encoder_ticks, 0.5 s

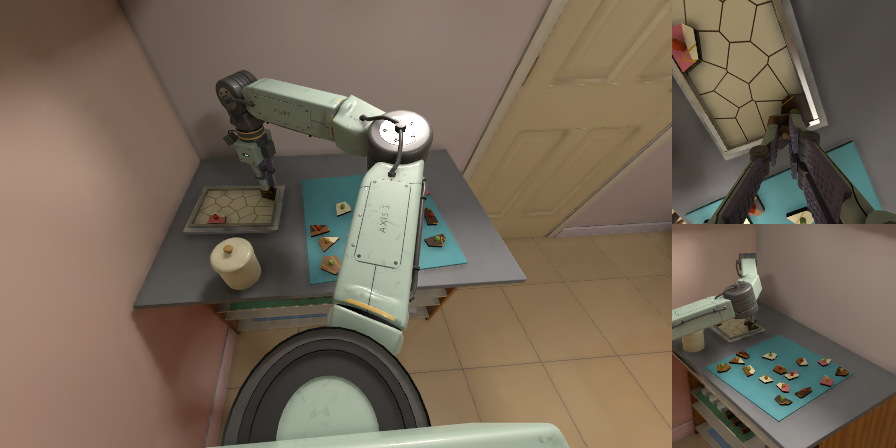R joints 26 103 -92 84 -76 90 -9, 779 158 79, 0 0 -100, 91 -41 0, 11. Torso joints 498. Base. Camera 232 -5 541, 63 -4 -77, -7 -100 0
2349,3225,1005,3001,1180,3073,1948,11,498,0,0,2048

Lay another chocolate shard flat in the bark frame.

2185,3190,1013,2842,1138,3102,1364,8,498,0,0,2048
